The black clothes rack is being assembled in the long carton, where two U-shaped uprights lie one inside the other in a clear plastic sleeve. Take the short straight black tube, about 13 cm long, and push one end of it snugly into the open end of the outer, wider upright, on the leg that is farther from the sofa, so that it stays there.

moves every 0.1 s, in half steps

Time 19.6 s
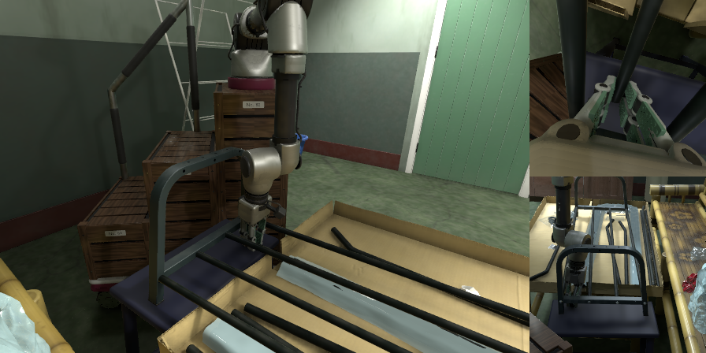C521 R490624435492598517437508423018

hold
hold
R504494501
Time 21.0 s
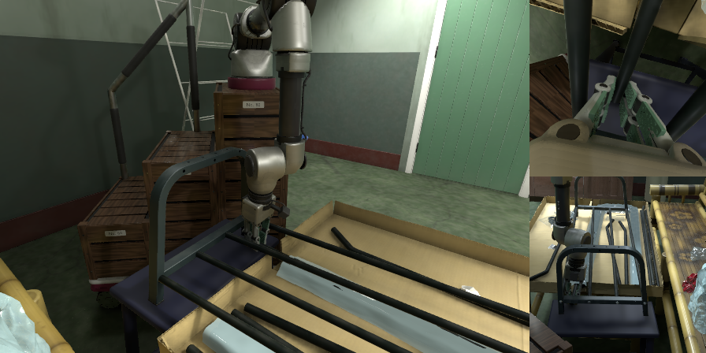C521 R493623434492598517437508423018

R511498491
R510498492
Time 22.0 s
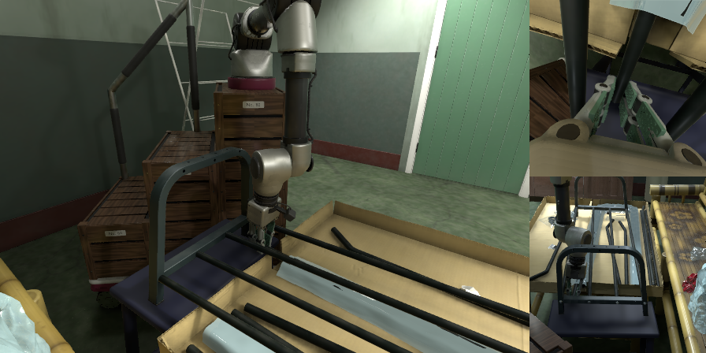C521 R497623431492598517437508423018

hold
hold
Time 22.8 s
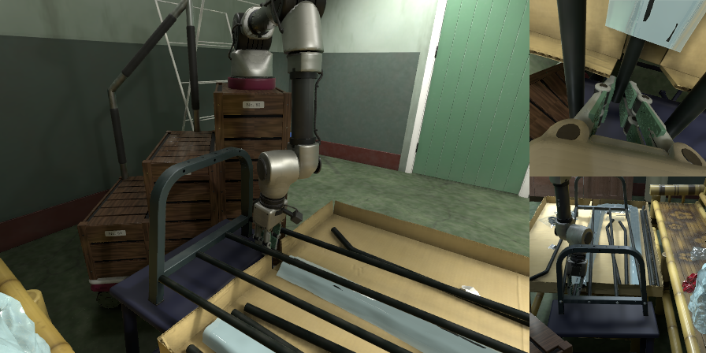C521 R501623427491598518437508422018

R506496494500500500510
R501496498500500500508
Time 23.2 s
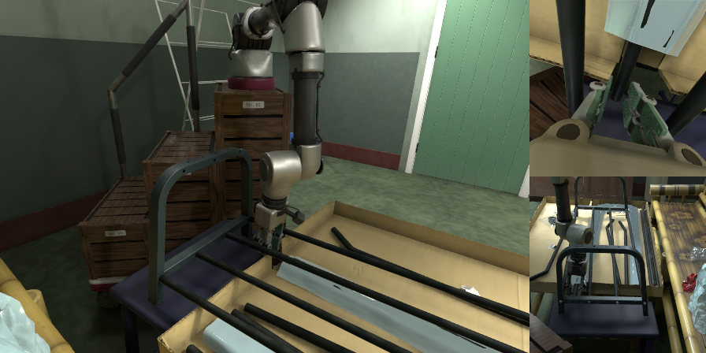C521 R501623427491598518437508422029

R495498504
R483496515
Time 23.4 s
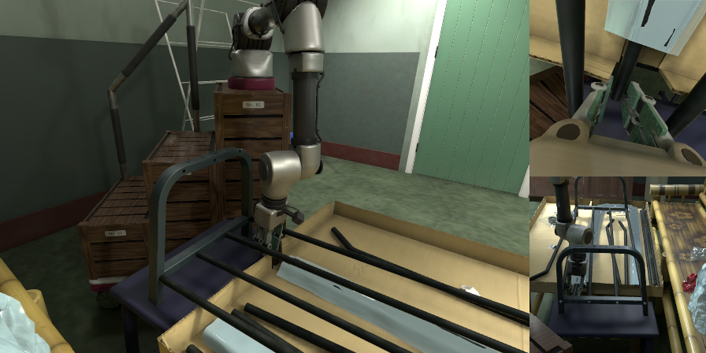C521 R501623427491598518437508422027

R468496527499500497500
R458500534498502496500
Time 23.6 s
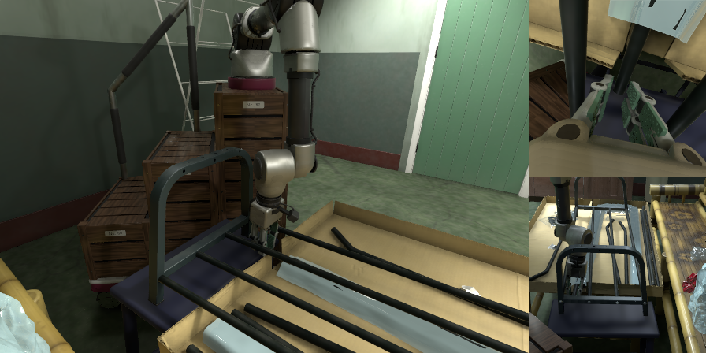C521 R497623430492598517437509423027

R459502533496502495500
R471502519496502495500
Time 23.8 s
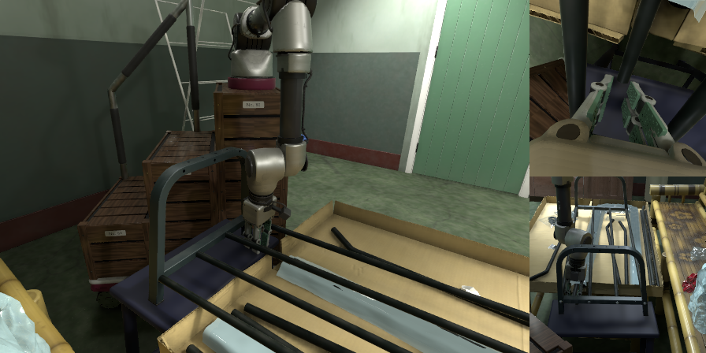C521 R493624433494599516437509423027

R484500502496502495500
hold
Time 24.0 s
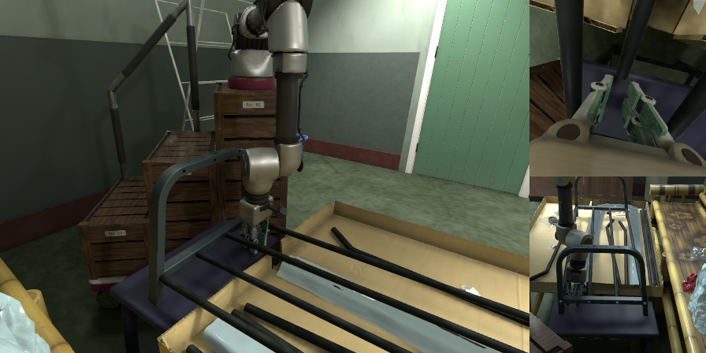C521 R492624433496599515437509423027

R498496499498500499500
hold
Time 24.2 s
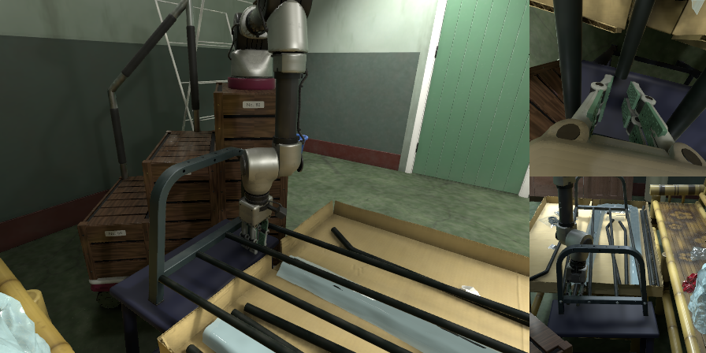C521 R492624433496599514437509423027

R499496502500500500473
R499498502500500500500
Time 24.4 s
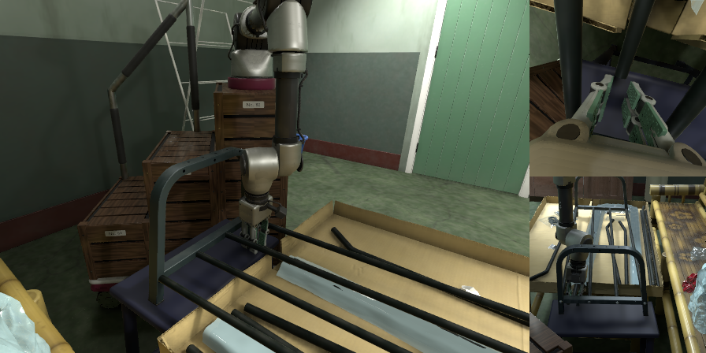C521 R492624433496599515437509423027

hold
hold
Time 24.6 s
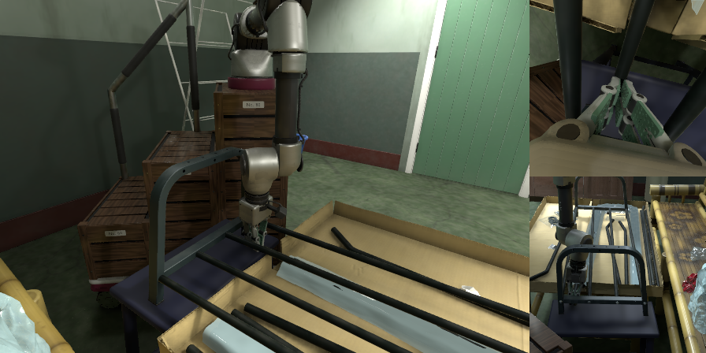C521 R492624433496599514437509423000

hold
hold
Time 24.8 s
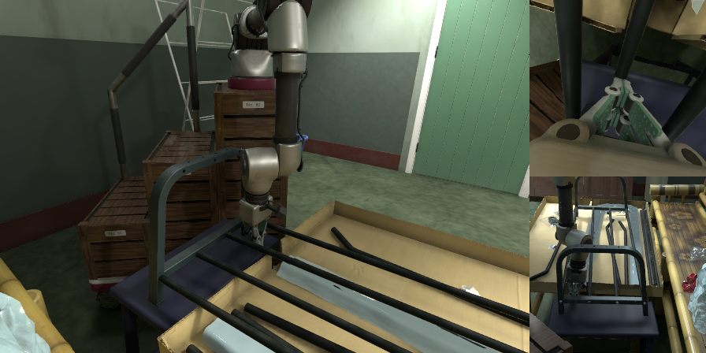C521 R492624433496599514437509423000

R503498499498500499500
R509498494498500496500
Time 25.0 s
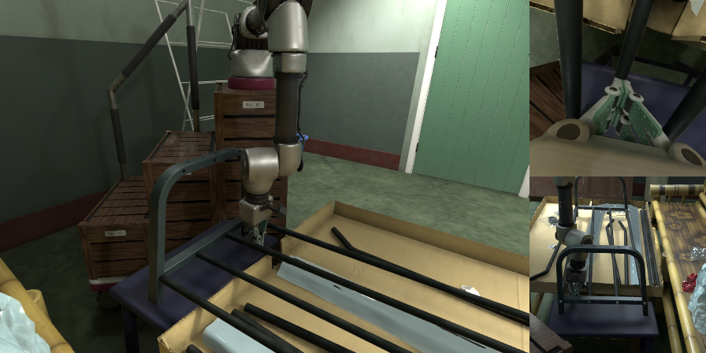C521 R493624432496599514437508423000

R515498488496500495500
R518496483494502494500
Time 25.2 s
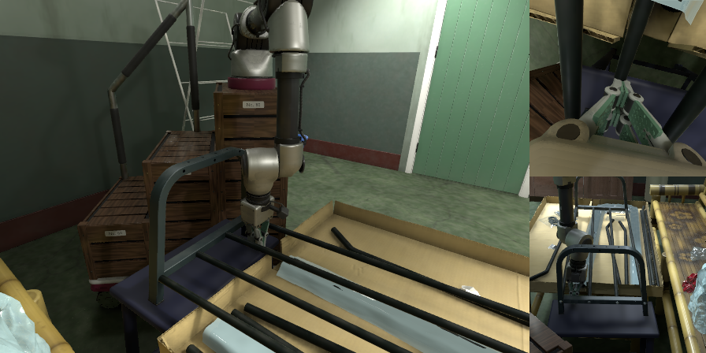C521 R494624431498599512437508423000

R521496483494502491500
R521496483492500490500
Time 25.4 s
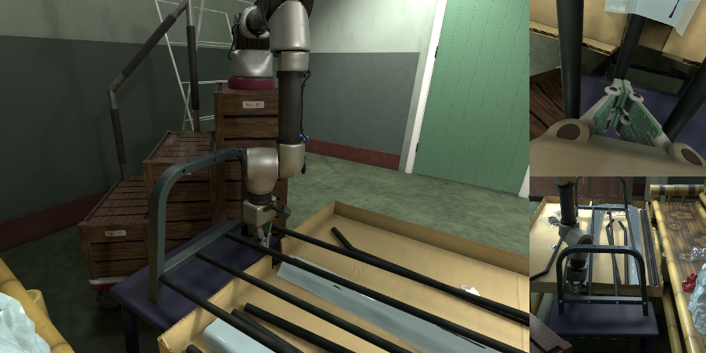C521 R497624429501599510436509423000

R522496481492500490500
R522496481496500492500
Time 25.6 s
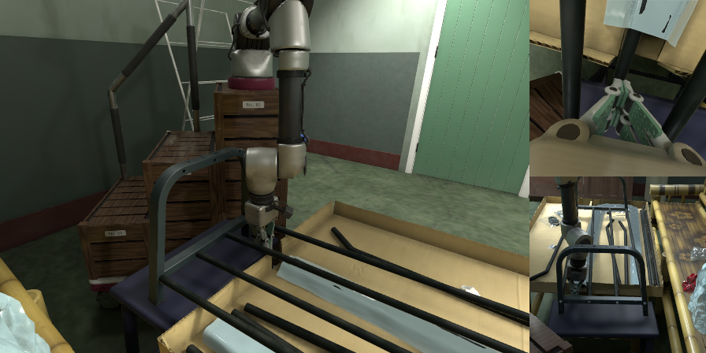C521 R499624427504600507437508423000

R522496481496502495500
R521496483
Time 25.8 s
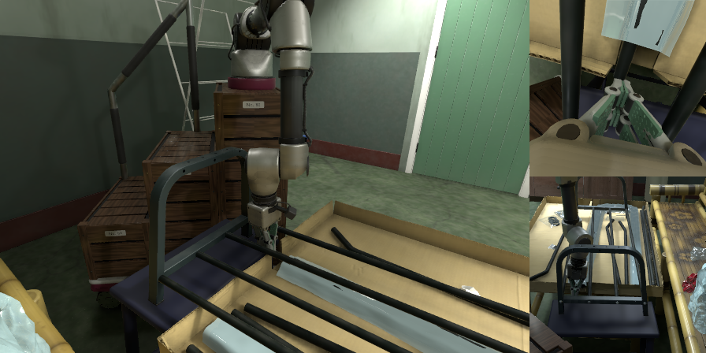C521 R501624426505600506436508423000

R521496483
R521496480
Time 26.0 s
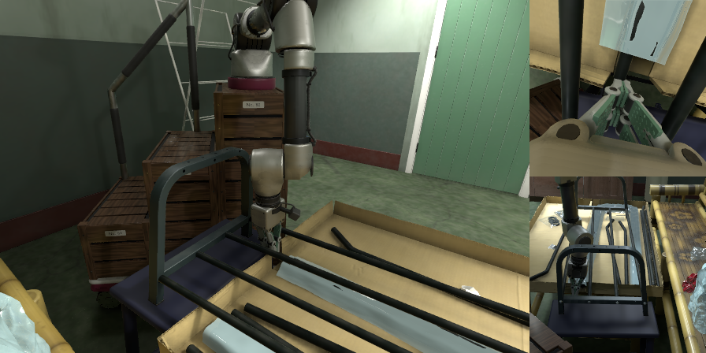C521 R504624424505600506436508423000

R518496483
R516496487
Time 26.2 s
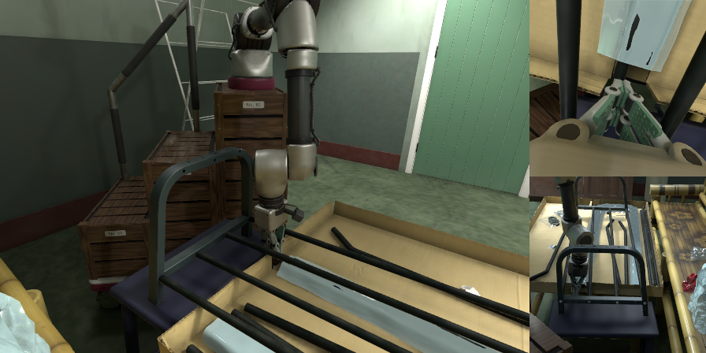C521 R506624422505600506436508423000

R513498492
R509498494
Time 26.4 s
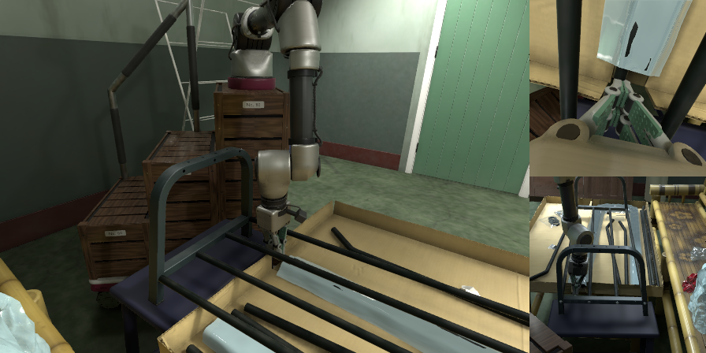C521 R507624421505600507436508423000

R506496494
hold
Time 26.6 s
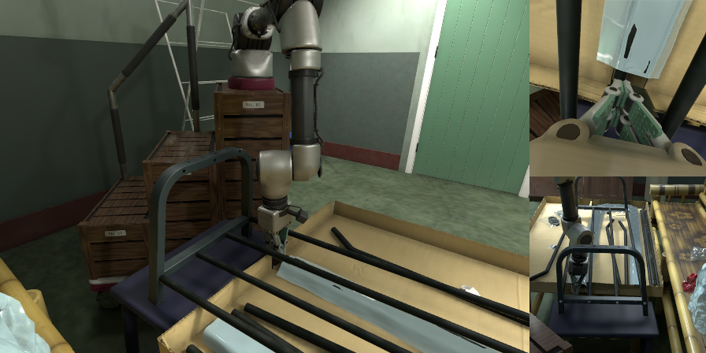C521 R507624420505600507436508423000

hold
hold
R492496504
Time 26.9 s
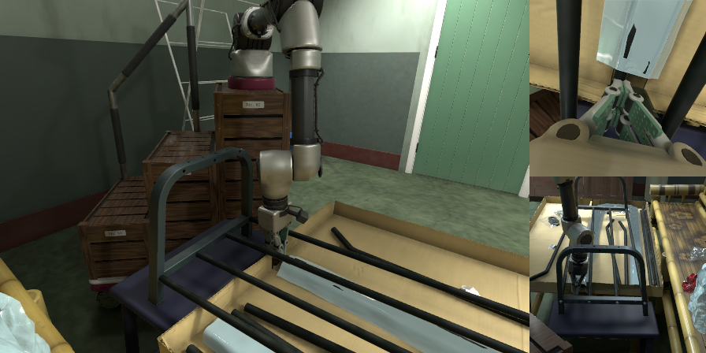C521 R507624420505600507436508423000

R485488512
R479462517
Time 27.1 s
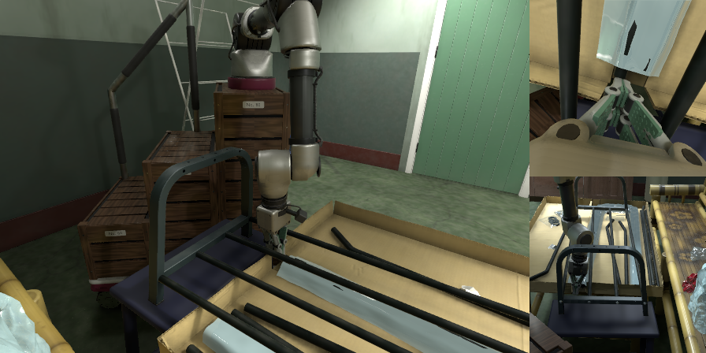C521 R506624421505600506436508423000

R479432517
R485404512
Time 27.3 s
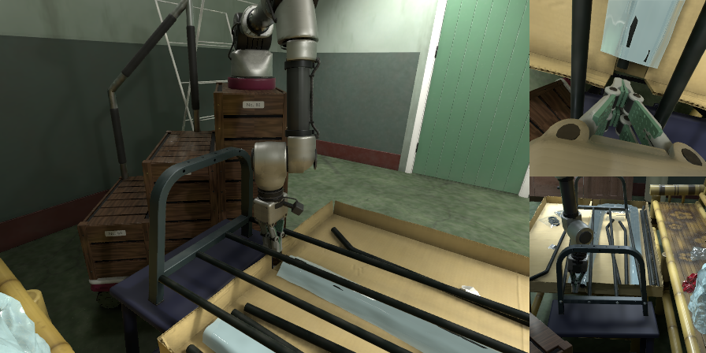C521 R504618423506600506436508423000

R493388507502498501540
R501380498502498501540
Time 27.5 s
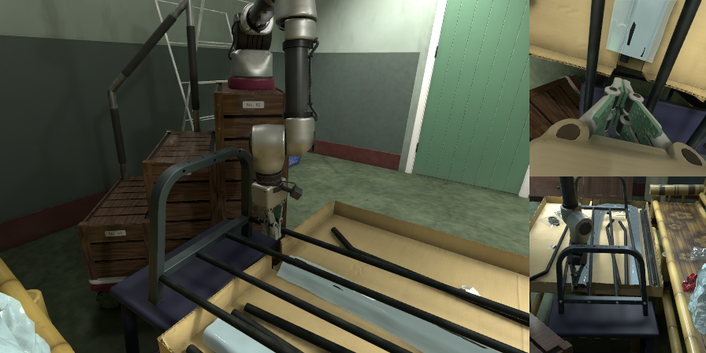C521 R503607424505600506437508423000

R509382494503500499540
R514396490501500498540
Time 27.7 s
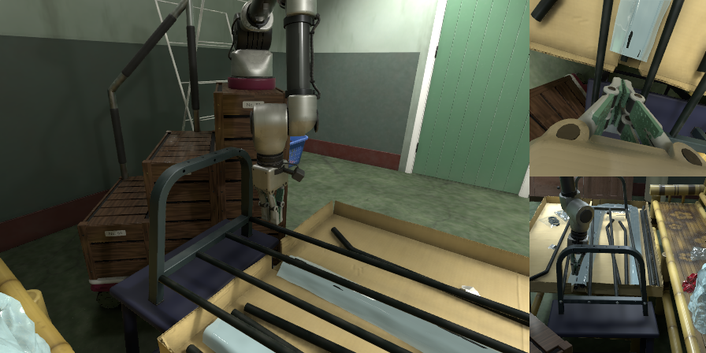C521 R504595423506600506437508423010

R514416490500500500540
R509450494502500501540
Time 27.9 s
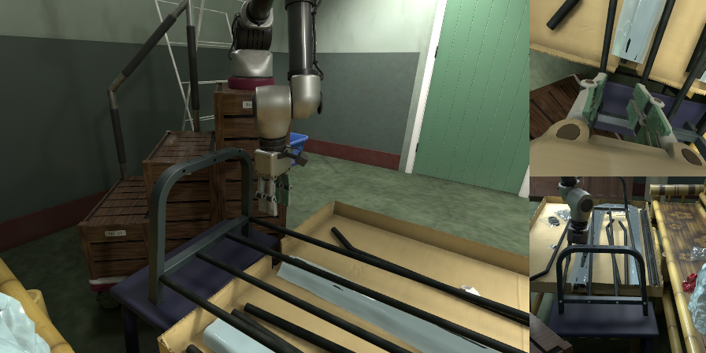C521 R506586422506600506437508423050

R503480499502500501540
R498496499500500500540
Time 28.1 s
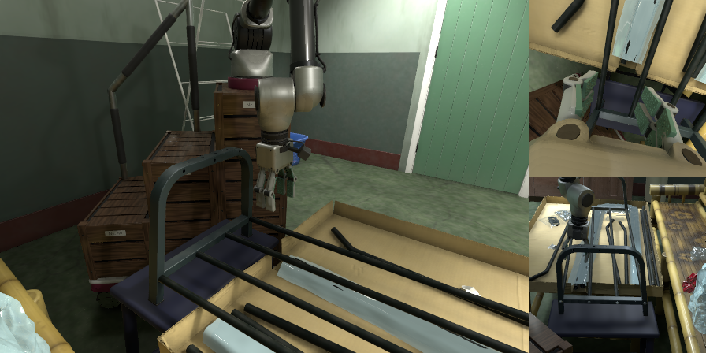C521 R506584421505600507437509423085

R497498501500500500527
hold
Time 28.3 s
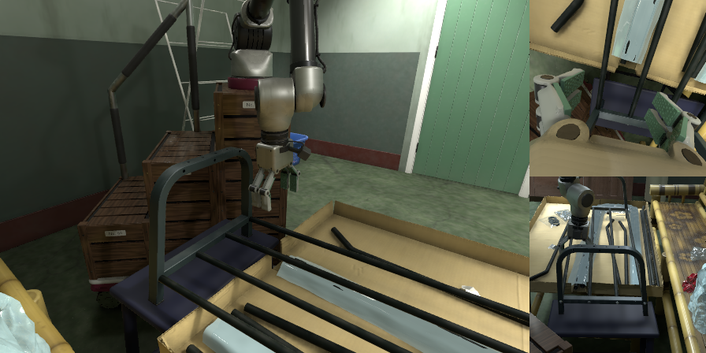C521 R506584421505600507437508423110

R499498502
hold
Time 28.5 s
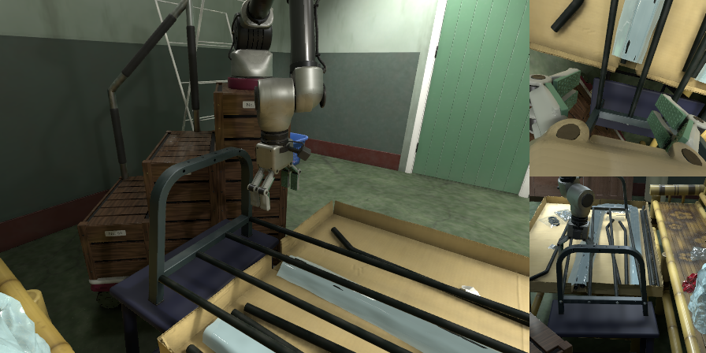C521 R506584421505600507437509423112

hold
hold
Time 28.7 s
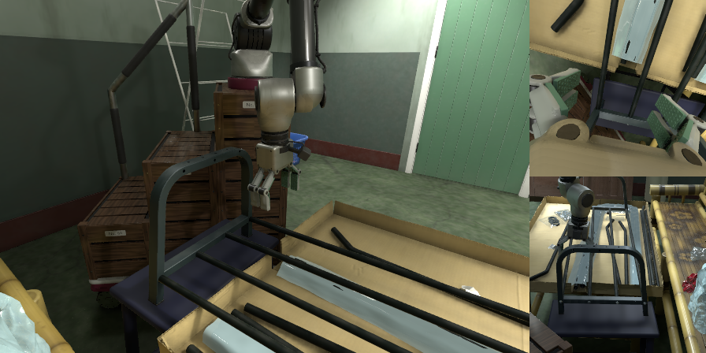C521 R506584421505600507437509423112

hold
hold
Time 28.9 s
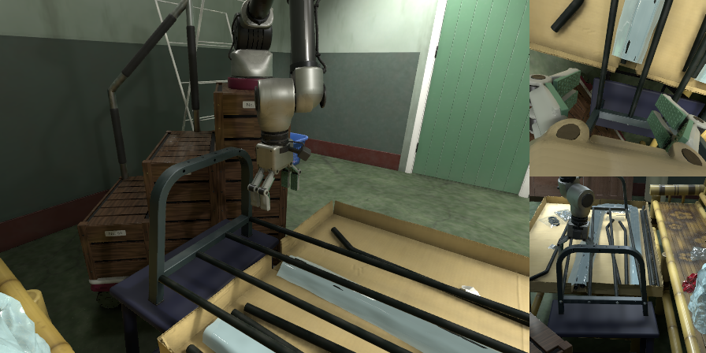C521 R506584421505600507437509423112

hold
hold
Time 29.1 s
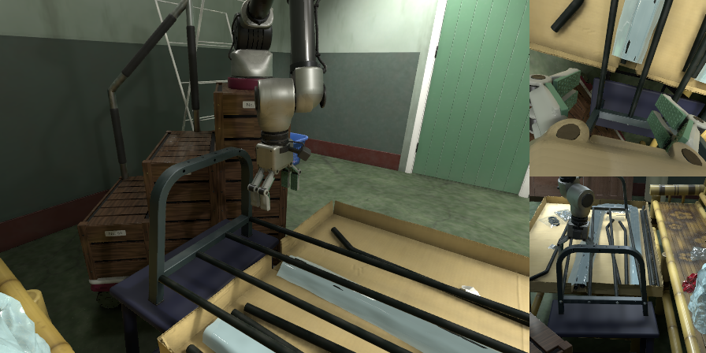C521 R506584421505600507437509423112

done
